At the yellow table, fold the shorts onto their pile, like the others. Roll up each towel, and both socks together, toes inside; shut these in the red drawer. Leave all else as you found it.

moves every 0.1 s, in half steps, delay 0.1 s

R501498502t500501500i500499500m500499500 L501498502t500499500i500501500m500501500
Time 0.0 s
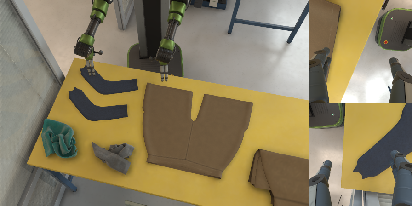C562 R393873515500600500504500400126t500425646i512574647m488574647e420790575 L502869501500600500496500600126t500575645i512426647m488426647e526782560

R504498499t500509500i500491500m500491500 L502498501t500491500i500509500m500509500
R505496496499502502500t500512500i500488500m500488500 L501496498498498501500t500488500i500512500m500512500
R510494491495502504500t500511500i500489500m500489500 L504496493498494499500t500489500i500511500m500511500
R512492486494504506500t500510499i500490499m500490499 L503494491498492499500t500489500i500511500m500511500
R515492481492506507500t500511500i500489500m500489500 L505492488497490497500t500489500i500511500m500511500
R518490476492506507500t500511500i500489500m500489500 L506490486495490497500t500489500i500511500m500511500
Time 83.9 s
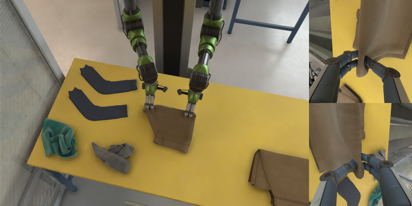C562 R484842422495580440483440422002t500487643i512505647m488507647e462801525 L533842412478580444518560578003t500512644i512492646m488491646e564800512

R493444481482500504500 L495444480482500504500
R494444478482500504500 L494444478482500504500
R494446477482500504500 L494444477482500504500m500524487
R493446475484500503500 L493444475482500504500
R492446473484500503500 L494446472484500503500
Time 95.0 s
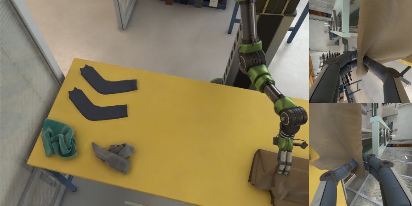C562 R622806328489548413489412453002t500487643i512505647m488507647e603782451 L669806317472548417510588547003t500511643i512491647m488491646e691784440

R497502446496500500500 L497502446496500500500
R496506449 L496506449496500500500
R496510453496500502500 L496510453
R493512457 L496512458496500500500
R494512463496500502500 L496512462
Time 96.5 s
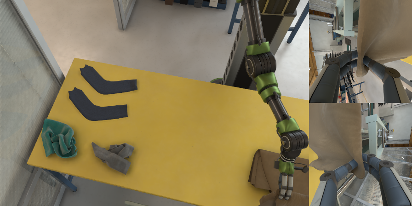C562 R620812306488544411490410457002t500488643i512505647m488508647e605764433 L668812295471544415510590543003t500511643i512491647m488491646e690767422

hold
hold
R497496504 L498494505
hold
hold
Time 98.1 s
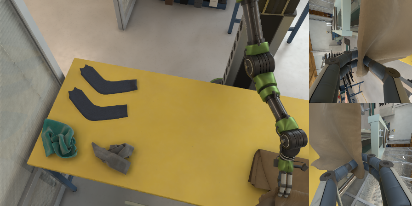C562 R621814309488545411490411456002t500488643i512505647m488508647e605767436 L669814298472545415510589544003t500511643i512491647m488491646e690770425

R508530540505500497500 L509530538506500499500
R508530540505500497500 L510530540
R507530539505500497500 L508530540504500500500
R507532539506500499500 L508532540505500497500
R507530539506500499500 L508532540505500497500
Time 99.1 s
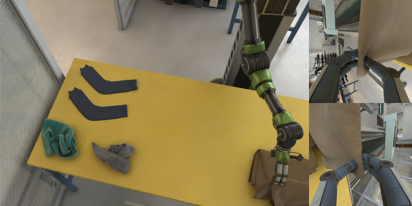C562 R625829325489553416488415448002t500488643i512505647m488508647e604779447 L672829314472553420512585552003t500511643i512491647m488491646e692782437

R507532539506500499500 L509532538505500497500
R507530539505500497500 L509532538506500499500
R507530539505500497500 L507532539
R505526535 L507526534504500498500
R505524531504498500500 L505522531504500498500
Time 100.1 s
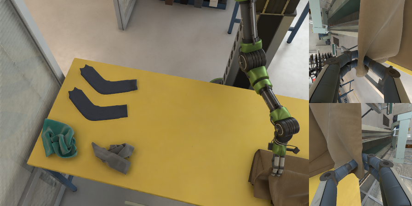C562 R627840337490558419488419443002t500487643i512505647m488507647e604784454 L675840326473558423513581557003t500511643i512491647m488491646e693788445

hold
hold
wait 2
R501500506 L501500506
R501504511 L501504513502500499500
R502510519502500499500 L504510518
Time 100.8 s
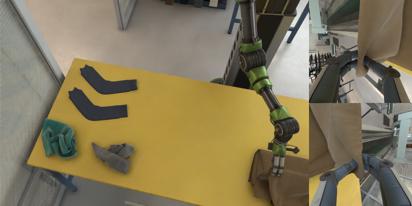C562 R627840337491559420487419443002t500487643i512505647m488507647e604784454 L675840326473558423513581557003t500511643i512491647m488491646e693788445

R505516524504500498500 L505514524504500498500
R506522532505500497500 L507520530504500500500
R508526536506500499500 L508526536506500499500
R508530540506500499500 L510530540508500498500
R510530540506500499500 L508530540507500497500
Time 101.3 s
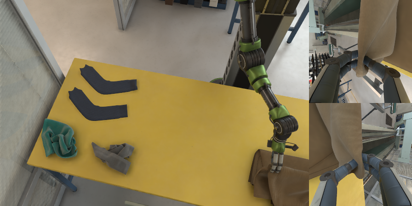C562 R628844342491561421487421440002t500487643i512505647m488507647e604786457 L676844331474561425514579560003t500511643i512491647m488491646e694790448

R508532540507500497500 L509530542507500497500
R508530540507500497500 L508530540505500497500
R508530540507500497500 L510532540506500499500
R508532540508500498500 L510532540506500499500
R510532540508500498500 L510530540508500498500
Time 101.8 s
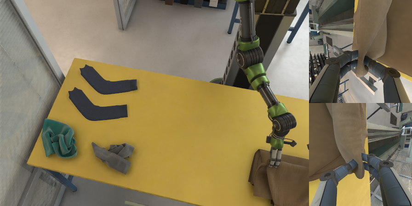C562 R630851350492565425485424436002t500487643i512505647m488507647e603789462 L678851339474565429515576564003t500511643i512491647m488491646e694792454

R510532540506500499500 L508532540507500497500
R508532540506500499500 L510530540507500497500
R508532540508500498500 L510532540507500497500
R507532539507500497500 L510532540508498498500
R508534540507500497500 L509532538
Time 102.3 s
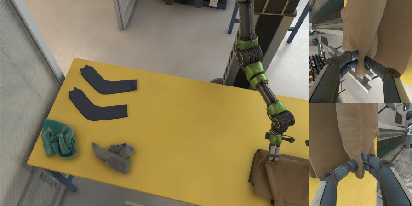C562 R632858358492569428485428432002t500487643i512505647m488507647e603791466 L680858347476569432516572568003t500511643i512491647m488491646e695795459

R508534540507500497500 L508534540506500499500
R509532538506500499500 L507532539506500499500
R507528534506500499500 L507528534505500497500
R505526531506500499500 L507524530505500497500
R505520524 L505518524505500497500
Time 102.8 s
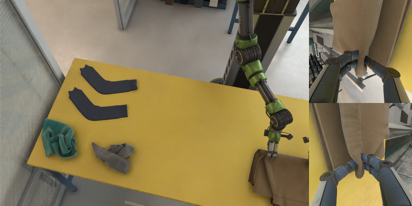C562 R634866366493573432484431429002t500487643i512505647m488507647e603793469 L682866355476572435516569571003t500511644i512492647m488491646e696796463

R504514518 L504512518
R501506511502500499500 L501508513
hold
hold
R499498503 L499498503
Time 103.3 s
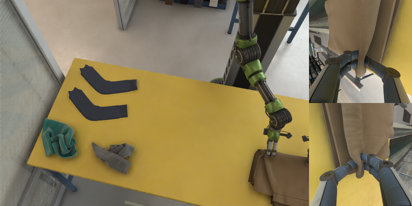C562 R634868368493574433484433428002t500487643i512505647m488507647e602793470 L682868357477574437516567572003t500511644i512492647m488491646e696797465

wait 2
Rt500526486i500477486m500477487 Lt500474485i500523487m500521489
Rt500512494i500493494m500493494 Lt500489494i500508494m500507495
Rt500494501i500512499m500511499 Lt500507500i500490499m500490500
Rt500487502i500518500m500517500 Lt500514502i500484500m500485501
Rt500485503i500519500m500517501 Lt500516503i500483501m500484502
Rt500487502i500513500m500511501 Li500489501
Rt500496500i500504500m500504500 Lt500503500i500496500m500496500
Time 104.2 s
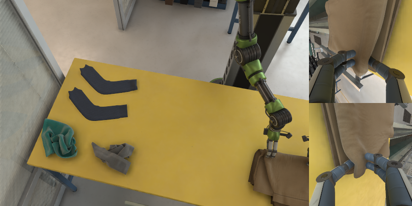C562 R635868368493574433484433428027t500477645i512521646m488521646e602793470 L682868358477574437516567572027t500523645i512479646m488479646e696797465

Rt500501500 Li500501500
Rm500499500 Li500501500m500501500
L499500503t500499500
hold
R500498504
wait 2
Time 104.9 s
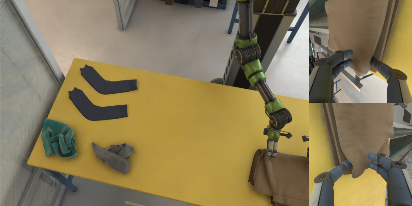C562 R635868369493574433484433428033t500474646i512525646m488525647e602793470 L682868358477574437516567572034t500526645i512475646m488475647e696797465

R500500504 L500498504
R501500506 L501498506
R502498510 L502498510
R502496514497500499500 L502496514
R503496521 L503496521498500501500
R504496527 L505494524496502502500
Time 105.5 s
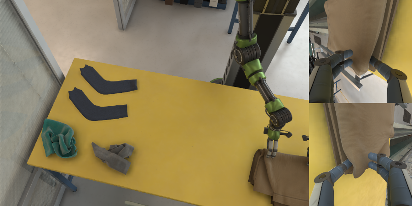C562 R635868370493574433483433428033t500474646i512525646m488525647e602794473 L683868359477574437516567572033t500526645i512475646m488475647e696798467

R505494529496500502500 L505494529
R505494531496500502500 L505494531496500502500
R506494532496500502500 L506494532496500500500
R507492534496500500500 L507492534496500500500
R506490537496500500500 L508488536496500500500
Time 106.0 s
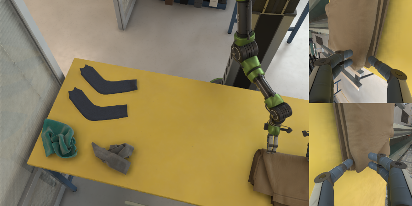C562 R636867375493572431484431429033t500474646i512525646m488525647e601796478 L684867364476572435516569571033t500526645i512475646m488475647e696799473

R508486540496500500500 L508486540496500502500
R509482542496500500500 L508482545495500503500
R508480545496500502500 L508478545
R506476546496500502500 L508476545
R504474547 L507472543
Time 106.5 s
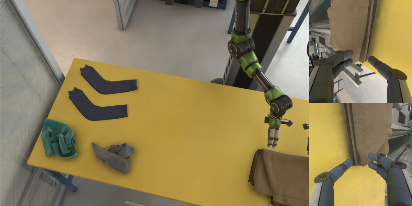C562 R638864383493570429484429431033t500474646i512525646m488525647e598799486 L686865372475570433516571569033t500526645i512475646m488475647e697801483

R499468545 L505470544
R491466546 L502464543
R482460546 L500460542
R472454548 L499454540
R462450551 L497450541
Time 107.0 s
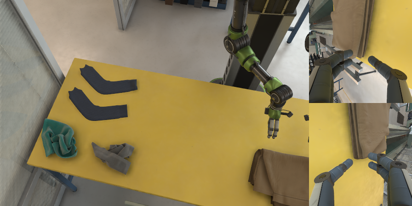C562 R636857393493570429484428432033t500474646i512525646m488525647e593801497 L687857382475570433515571568033t500526645i512475646m488475647e697802494

R454446552 L495444542
R447442551 L493440543
R443436553502500499500 L491436542502500499500
R443440549 L491440537
R452450540 L492450530
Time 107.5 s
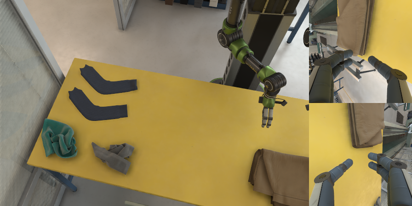C562 R628847403493570429484429432033t500474646i512525646m488525647e587802506 L686847389475570433516571568033t500526645i512475646m488475647e697802501

R466466527 L494464520
R483480515 L497480512
hold
hold
hold
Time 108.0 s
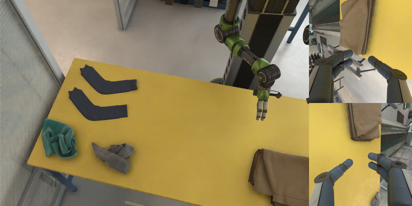C562 R621840408493570429484429431033t500474646i512525646m488525647e584802512 L684840393476570433516571569033t500526645i512475646m488475647e697802504

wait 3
R500500500 L500500500
hold
hold
R501500502
hold
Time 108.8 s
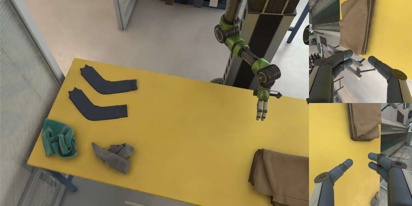C562 R621840408493570429484429431033t500474646i512525646m488525647e584802512 L684840393475570433516571569033t500526645i512475646m488475647e697802503

hold
B500499500
B500494499
B500487499
B501481498
B501475497
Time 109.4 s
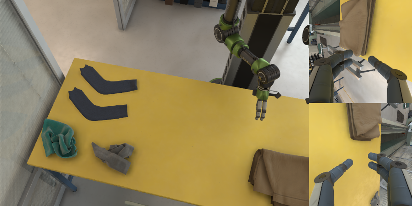C562 R619840408493570429484429431033t500474646i512525646m488525647e582802512 L683840393475570433516571569033t500526645i512475646m488475647e694802504

B501468496
B501462495
B501457495
B501452494
B501447494
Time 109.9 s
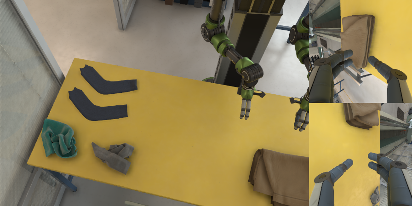C562 R599840410492570429483429432033t500474646i512525646m488525647e564802515 L662840394474570434517571569033t500526645i512475646m488475647e676802504

B501443493
B501439493
B501436492
B501433492
B501431492
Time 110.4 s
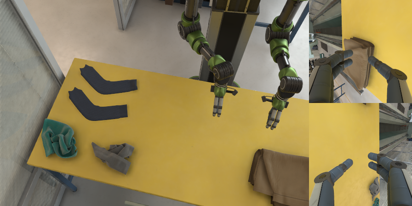C562 R564840414490570430481429432033t500474646i512525646m488525647e532802519 L627840397473570435519571568033t500526645i512475646m488475647e644802506

B501430491
B501429491
B501428491
B502428492
B502430492
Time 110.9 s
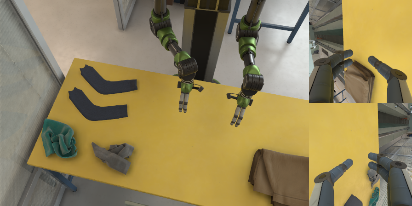C562 R518840421487570430479429433033t500474646i512525646m488525647e486802528 L581840401470570436521571568033t500526645i512475646m488475647e598802511

B501432492
B501433492
B501436492
B501439492
B501443493
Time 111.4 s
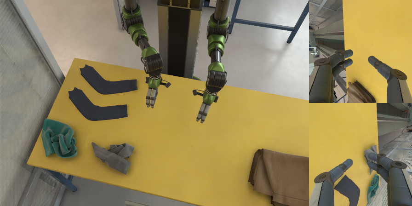C562 R479840428485570430477429433033t500474646i512525646m488525647e451802536 L541840407468570436523571567033t500526645i512475646m488475647e562802515

B501447494
B501452494
B501457495
B501463496
B501469496
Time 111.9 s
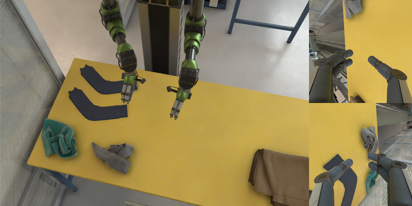C562 R452840434484570431475429434033t500474646i512525646m488525647e430802541 L514840411467570437525571566033t500526645i512475646m488475647e541802519

B501475496
B500481498
B500487499
hold
hold
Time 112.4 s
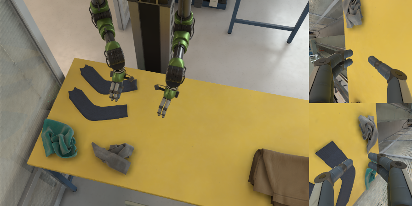C562 R439840437483570431474429434033t500474646i512525646m488525647e418802545 L499840414467570437525571566033t500526645i512475646m488475647e528802521

hold
hold
hold
hold
R497502495502502496500t500498500i500502500m500502500 L491500494500502500500t500501500i500499500m500499500
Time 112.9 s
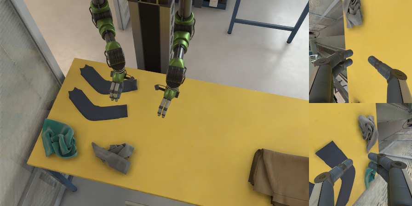C562 R440840437483570431475429434033t500474646i512525646m488525647e418802545 L501840413466570438525571566033t500526645i512475646m488475647e528802521

R497508485504506495500t500496500i500504500m500505500 L487502484500506500500
R496514469508510490500t500496500i500504500m500504500 L481506467499510498500
R493518457510516486500 L475508454499514498500
R489520443513520480500m500501500 L465508442499520498500
R483520434516522477500 L456506433499522498500
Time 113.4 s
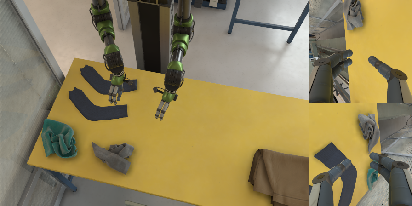C562 R439842433483574434468433433041t500470646i512528646m488529647e419802539 L497841409464571439529571565035t500526645i512474646m488474647e527802515

R477516429517524475500 L450504427497524499500
R475510428517524475500 L448502427497526499500
R469502427516526473500 L447498430499526498500
R466496429516526473500 L446494432498526497500
R461490430516524473500 L446488432498524497500
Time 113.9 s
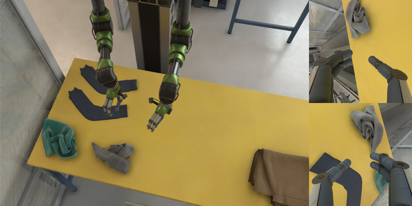C562 R435846418487584447446449433042t500470646i512529646m488529647e422800521 L487842394454570446540571558035t500527645i512474646m488474647e524801498

R455486431516524473500 L445486433496524498500
R451478432513524472500 L444482436497526499500
R447472434513524472500 L443480439499526498500
R442466437513524472500 L445474441499526498500
R439460439513524472500 L444472443499524498500
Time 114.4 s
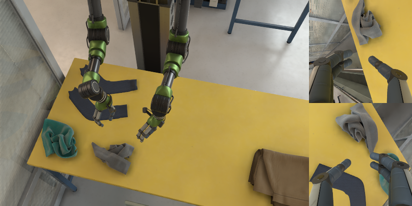C562 R426843403496591458426469440042t500470646i512529646m488529647e418794502 L476840379446570454551571548035t500527645i512474646m488474647e518796480

R434454443512524471500 L443468446499524498500
R432448447510522472500 L443466449499524498500
R433448455510520475500 L450466456497524499500
R440452463509518477500 L457468463497520499500
R452460474507514481500 L466474474499516498500
